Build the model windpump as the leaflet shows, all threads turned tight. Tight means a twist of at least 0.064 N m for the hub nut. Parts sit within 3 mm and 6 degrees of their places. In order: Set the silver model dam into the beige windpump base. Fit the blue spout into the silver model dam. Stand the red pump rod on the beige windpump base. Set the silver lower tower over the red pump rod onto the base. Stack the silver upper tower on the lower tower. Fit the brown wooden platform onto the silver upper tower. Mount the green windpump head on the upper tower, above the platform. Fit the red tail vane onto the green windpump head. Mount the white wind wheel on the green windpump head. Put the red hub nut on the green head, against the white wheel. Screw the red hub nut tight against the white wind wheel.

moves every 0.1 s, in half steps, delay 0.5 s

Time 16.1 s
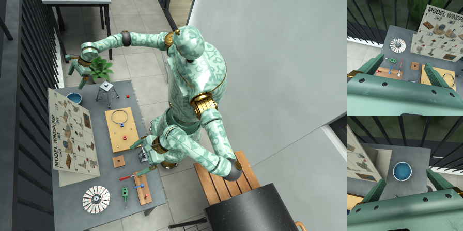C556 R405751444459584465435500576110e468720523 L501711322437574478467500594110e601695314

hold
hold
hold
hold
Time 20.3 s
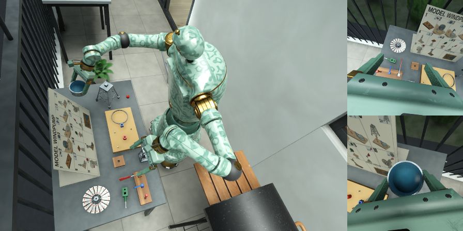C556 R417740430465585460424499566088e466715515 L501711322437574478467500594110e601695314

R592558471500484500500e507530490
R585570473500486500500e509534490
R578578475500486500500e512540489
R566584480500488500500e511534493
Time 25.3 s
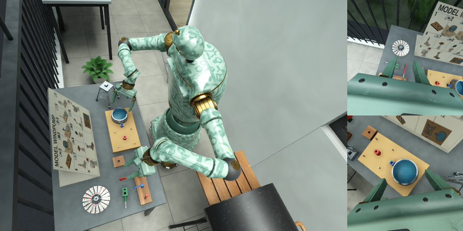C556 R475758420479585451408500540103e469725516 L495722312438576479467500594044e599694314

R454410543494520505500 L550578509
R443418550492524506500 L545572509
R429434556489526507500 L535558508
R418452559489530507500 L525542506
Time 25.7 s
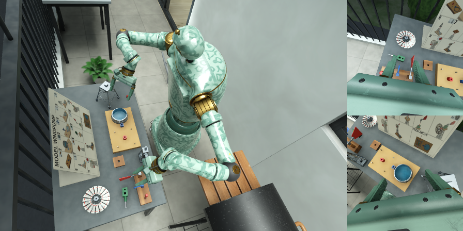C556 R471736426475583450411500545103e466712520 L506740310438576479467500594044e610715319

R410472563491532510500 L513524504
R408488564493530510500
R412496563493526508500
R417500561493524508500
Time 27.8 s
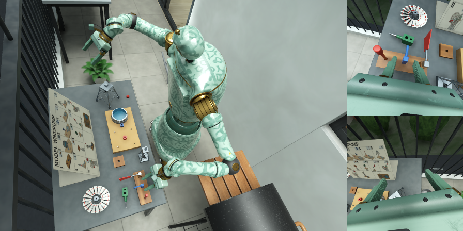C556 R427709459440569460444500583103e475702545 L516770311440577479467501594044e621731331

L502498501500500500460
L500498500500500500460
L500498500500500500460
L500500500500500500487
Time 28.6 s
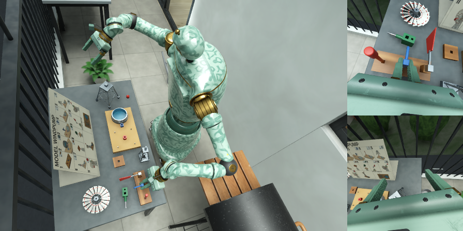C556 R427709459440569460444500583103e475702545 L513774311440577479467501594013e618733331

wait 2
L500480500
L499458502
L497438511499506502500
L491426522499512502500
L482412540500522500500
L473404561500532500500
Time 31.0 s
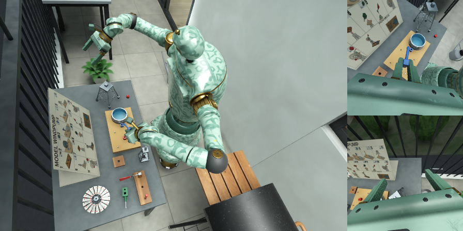C556 R427709459440569460444499583103e475702545 L488738374456575550575500566013e573674315

L497526510
hold
hold
hold
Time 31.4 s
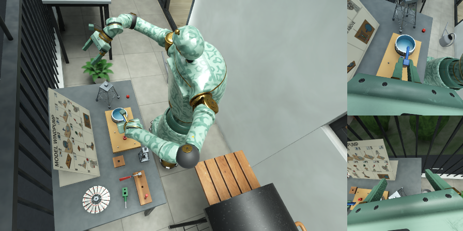C556 R427709459440569460444499583103e475702545 L482753392474574562592500538013e549681320

hold
hold
hold
L491500510
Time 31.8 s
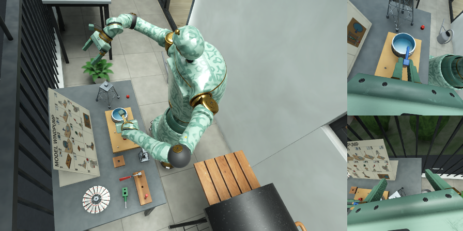C556 R427709459440569460444499583103e475702545 L481760395478573564594500533013e544686322

L482504520498502501500
L480512523
L484518520
L491520510
L497518503
L502510501
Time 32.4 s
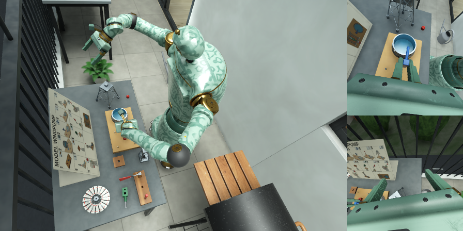C556 R427709459440569460444499583103e475702545 L479760397478573564594500533013e543686322

hold
hold
hold
hold
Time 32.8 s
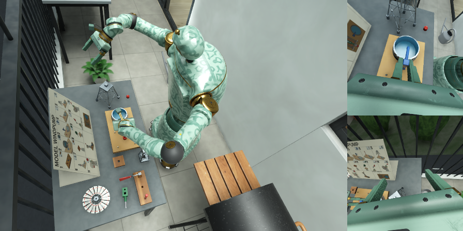C556 R427709459440569460444500583103e475702545 L476764400478574564595501532013e537688325

hold
L500502500501502498500
L500506500
L502508501
L502508501
L502508501
L500510500
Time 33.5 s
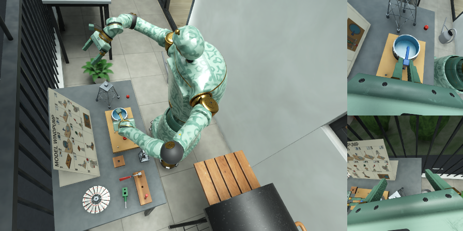C556 R427709459440569460444500583103e475702545 L476765400478574564595501532013e537688325

L500510500
L500508500
L500508500
L500508500
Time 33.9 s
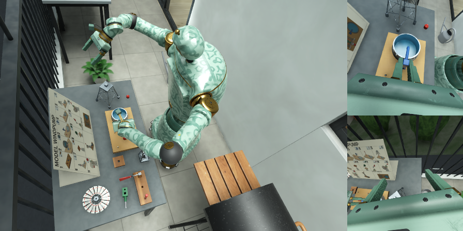C556 R427709459440569460444500583103e475702545 L476767400479574564595500532013e536690326

L500508500
L500508500
hold
hold
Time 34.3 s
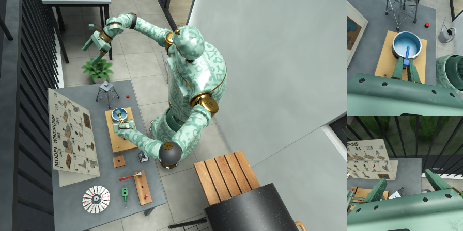C556 R427709459440569460444500583103e475702545 L476769400479574564595500532013e536691326

L500506500500500500500
hold
hold
L500500500500500500500
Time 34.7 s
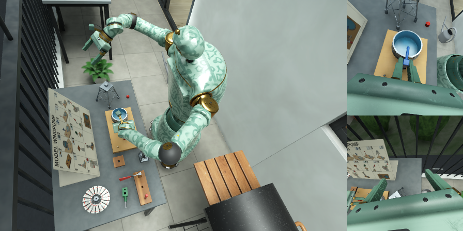C556 R427709459440569460444500583103e475702545 L476770400479574564595500531013e536692326

hold
hold
hold
hold
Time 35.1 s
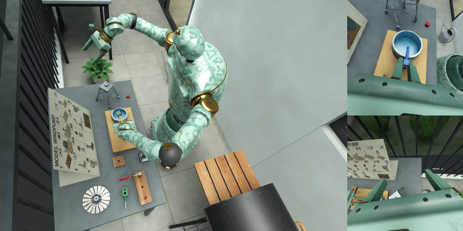C556 R427709459440569460444500583103e475702545 L476770400479573565595500531013e536693326

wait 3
L500498500500500500514
hold
hold
L502500501
hold
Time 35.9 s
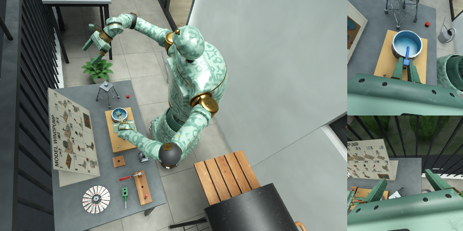C556 R427709459440569460444500583103e475702545 L476770400479573565595500531013e536693326

L504492493
L508480479
L512468468
L513460464498498499500
L516446459498494499500e543456482
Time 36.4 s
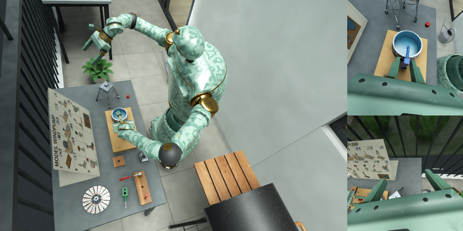C556 R427709459440569460444500583103e475702545 L476770400479573565595500531027e536693326

L523434451500486500517e561448477
L530424436500478500500e586448471
L538420422498470499500
L545422411498462499500
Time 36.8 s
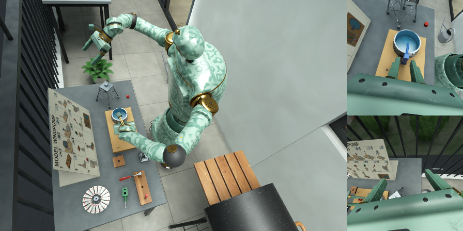C556 R427709459440569460444500583103e475702545 L478765395479573565595500532027e540691323

L551430407498458499500
L553438401499454498500
L556446396499450498500e647568492
L557460400499448498500
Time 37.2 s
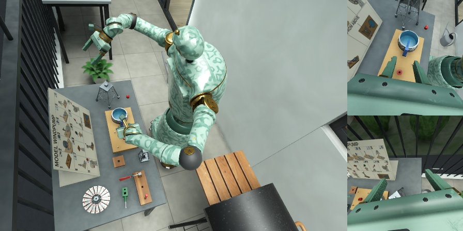C556 R427709459440569460444500583103e475702545 L483751382470574561590500544044e554681318

L553472405499450498500e590682512
L550480404497448497500
L555490393497444497500
L558498390499442498500
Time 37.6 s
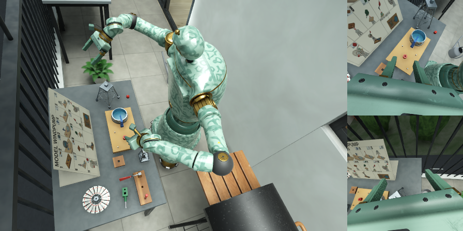C556 R427709459440569459443500583103e475702545 L494736362453574548571500570044e583678314

L559510388499440496500
L556524389499442496500e547534537
L552542390497444497500e547528537
L546558395497446497500
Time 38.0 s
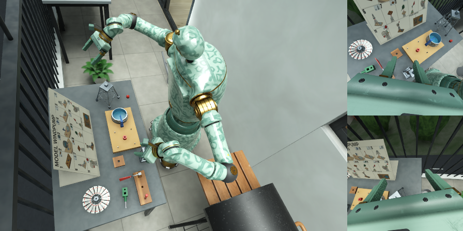C556 R427709459440569460444500583103e475702545 L506730341439575527540500591044e605712316

L533570410499454498500
L521572429499466498500
L512560453499478498500
L506542475499488498500
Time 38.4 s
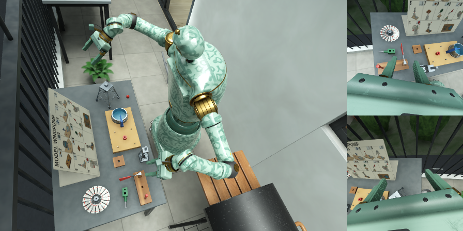C556 R427709459440569460444500583103e475702545 L518734318434575500499499600044e615726325

L502520488
hold
L502500501500498500500
hold
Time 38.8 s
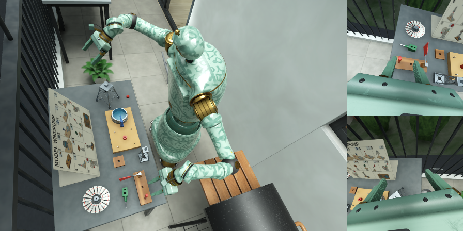C556 R427709459440569460444500583103e475702545 L524748301438576481471500596044e621733332

hold
L492512498
L485524493
L479532492499502502500
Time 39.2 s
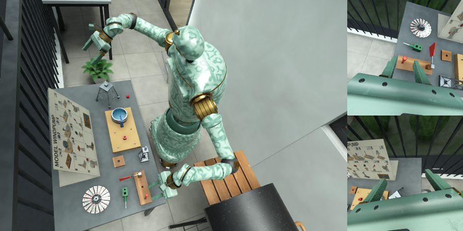C556 R427709459440569460444500583103e475702545 L524752298440577478467501594044e621734333

L481534494
L485528495
L489520497
L495510496
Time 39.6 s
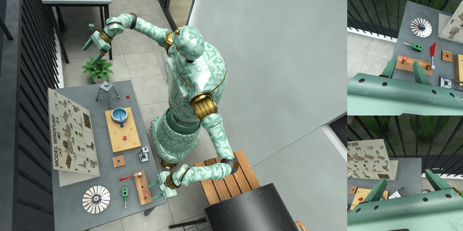C556 R427709459440569460444500583103e475702545 L523754298440577478467501594044e621735333

L498502499
hold
L502498501500500500460
L502500501500500500460
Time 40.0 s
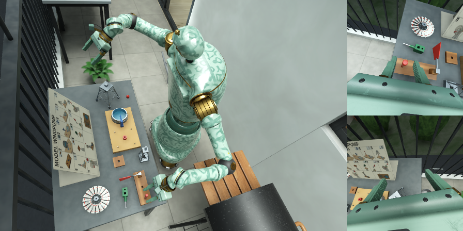C556 R427709459440569460444500583103e475702545 L519761297439576479468500595044e618737333

L502500501500500500460
L500498500500500500487
hold
hold
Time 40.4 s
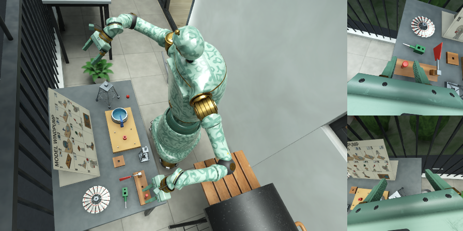C556 R427709459440569460444500583103e475702545 L518762296439576479467500595044e617737332

hold
L502480501
L498460499
L485458500
L467464498500504500500
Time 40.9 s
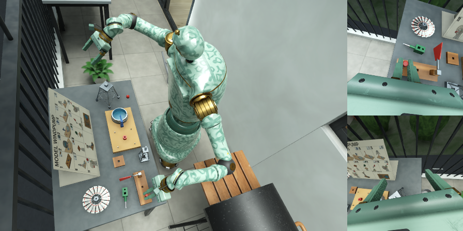C556 R427709459440569460444500583103e475702545 L518762296439576479467500595013e617737332

L442464499500508500500
L420458501502512501500e436454449
L414456510500516500500e433444451
L416458515499518502500
L423462521499520502500e436454468
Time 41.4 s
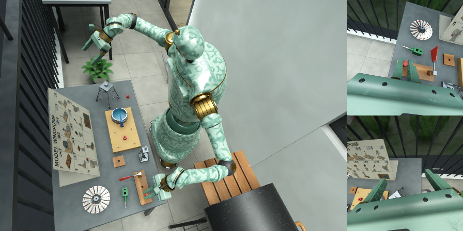C556 R427709459440569460444500583103e475702545 L517756296439576479467500595013e616734330

L428466524501522502500e430492483
L428468533501524502500e421516493
L423468548499530502500e411522498
L423468561500534500500
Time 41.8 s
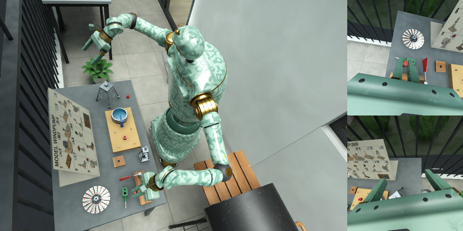C556 R427709459440569460444499583103e475702545 L501748297438577484476500597013e604723319

L430472567500536500500
L441476572499538502500
L456484577501538502500
L466490580502536501500
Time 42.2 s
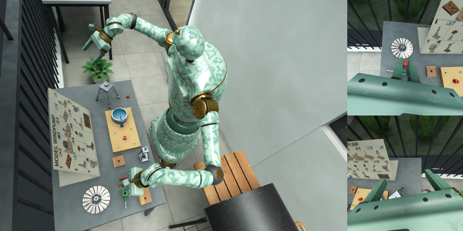C556 R427709459440569460444499583103e475702545 L485740302436577495491500600013e589719315

L475496582500536500500
L485500585500538500500
L498506591502538501500
L509512595502536501500
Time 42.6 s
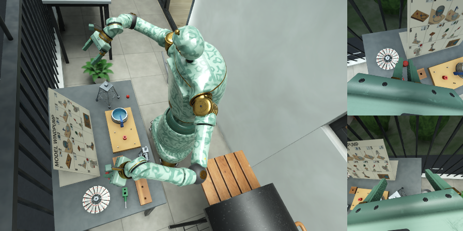C556 R427709459440569460444499583103e475702545 L470735316437577512518500598013e571721316

L523520599500534500500e492524512
L535526600500534500500
L547532593502530501500
L558538586502526501500
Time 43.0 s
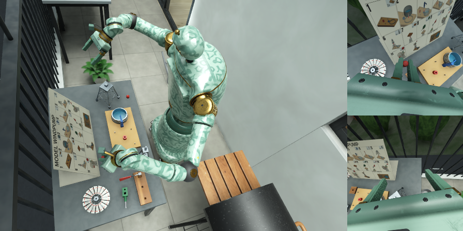C556 R427709459440569460444499583103e475702545 L464734334443577529545500589013e561722318

L563538575500522500500
L562536565501516498500
L551528547501510498500
L536520527500506500500
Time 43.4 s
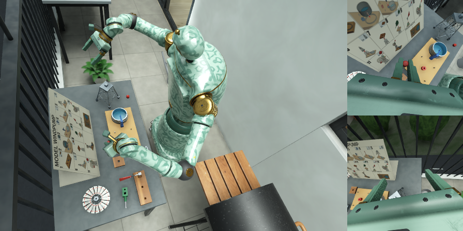C556 R427709459440569460444500583103e475702545 L468738355452577543567500575013e559726320

L519510512
L507502504
hold
hold
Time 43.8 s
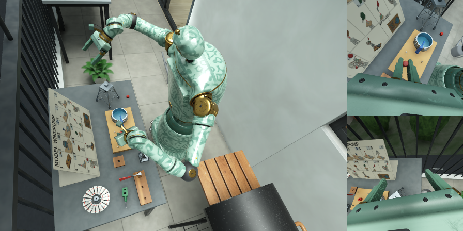C556 R427709459440569460444500583103e475702545 L480746372459576550578500563013e566731321

hold
hold
hold
L494500513
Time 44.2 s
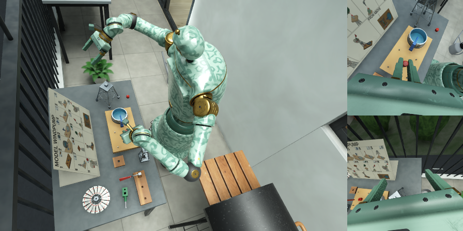C556 R427709459440569460444500583103e475702545 L485749376461576551579500561013e569733321

L488504526502500501500
L488512526
L492516519
L497510510
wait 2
L502500501
L502504501
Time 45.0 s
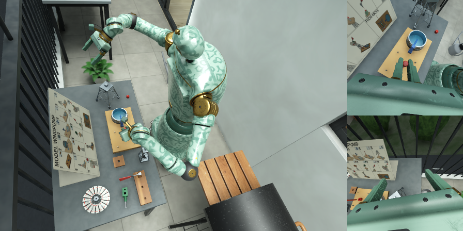C556 R427709459440569460444500583103e475702545 L483750380461576552579500561013e566735322

L502508501
L500510500e503510505
L500510500e501510504
L502508501e501506502
L502510501
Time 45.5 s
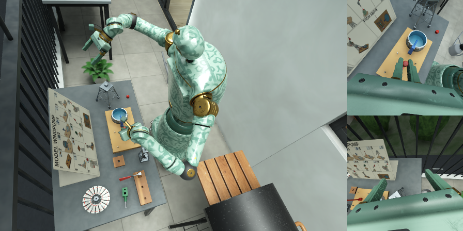C556 R427709459440569460444500583103e475702545 L483752381461576552579500561013e566735323

L502510501
L501510502
L501508502
L502510501
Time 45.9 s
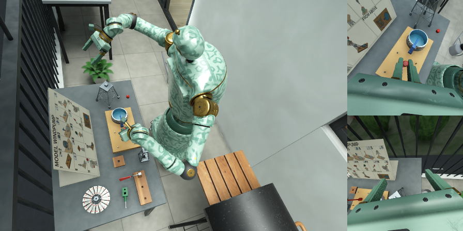C556 R427709459440569460444500583103e475702545 L483754381460576552579500561013e566737324

L500510500500500500500
L500508500
L500506500
hold
